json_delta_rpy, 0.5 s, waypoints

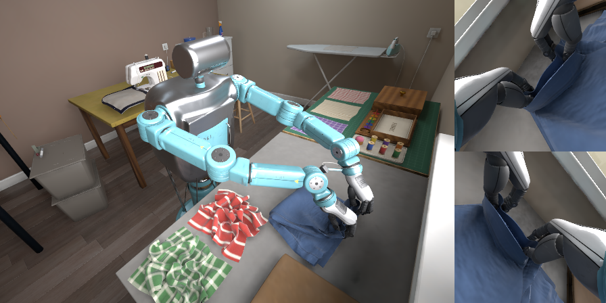R 736 -31 811, 0 0 -100, 99 14 0, 0, tips 19 49 121, 25 61 126, 4 54 124. L 751 93 811, 0 1 -100, -93 37 0, 0, tips 14 -49 123, 23 -60 125, 4 -61 125. Base. Camera 780 -563 1461, -57 58 -58, 75 66 -7

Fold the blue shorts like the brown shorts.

{"right": {"position": {"x": 6.0, "y": -0.5, "z": -0.7}, "rotation": {"roll": -0.1, "pitch": -1.9, "yaw": 0.0}, "grip": 0.21, "thumb": {"thumb_x": -5.8, "thumb_y": -24.7, "thumb_z": 3.9}, "index": {"index_x": -5.4, "index_y": 2.2, "index_z": -1.3}, "middle": {"middle_x": 0.6, "middle_y": 8.8, "middle_z": 1.6}}, "left": {"position": {"x": 6.4, "y": 0.9, "z": 0.0}, "rotation": {"roll": -0.2, "pitch": -1.9, "yaw": 0.0}, "grip": 0.19, "thumb": {"thumb_x": 2.4, "thumb_y": 23.3, "thumb_z": 0.2}, "index": {"index_x": -1.9, "index_y": -2.8, "index_z": 0.0}, "middle": {"middle_x": -0.2, "middle_y": -1.7, "middle_z": 0.3}}, "base": {"forward": 0.1, "left": 0.0, "turn_left": 0.0}}
